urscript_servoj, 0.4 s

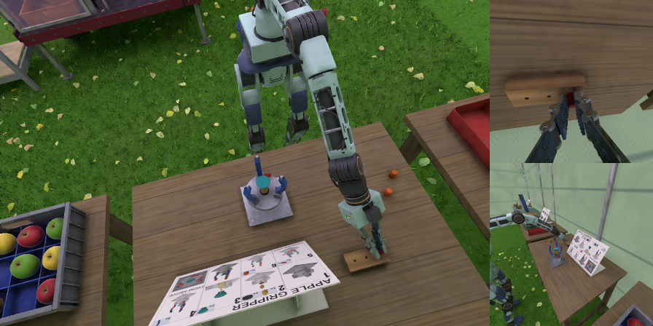R joints 3 74 5 52 33 17 129, 864 56 904, 63 22 -75, -32 95 0, 13. Torso joints 453. Base. Camera 958 -258 1725, -51 2 -86, 23 96 -12
servoj([0.0463, 1.2989, 0.0907, 0.9048, 0.5792, 0.3031, 2.2589])
rq_move(232)
set_torso([0.453])
set_base([0.000, 0.000, 0.0000])

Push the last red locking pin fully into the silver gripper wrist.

servoj([0.0412, 1.2705, 0.0773, 0.9177, 0.5804, 0.3178, 2.2713])
rq_move(255)
